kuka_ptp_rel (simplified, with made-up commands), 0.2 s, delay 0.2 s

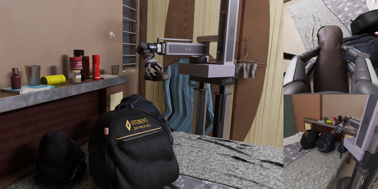R joints 3 4 18 41 -99 -6, 521 132 434, -12 65 -75, 99 13 -5, 43, tips 18 -30 146, 18 30 146, -18 29 146, -18 -32 146. Torso joints 758. Camera 1339 1399 583, -48 -86 -18, -88 48 2

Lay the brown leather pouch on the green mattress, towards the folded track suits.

PTP_REL {A1 -5.68, A2 0.0, A3 -2.3, A4 -0.01, A5 -0.72, A6 0.16}
GRIP(28.6)
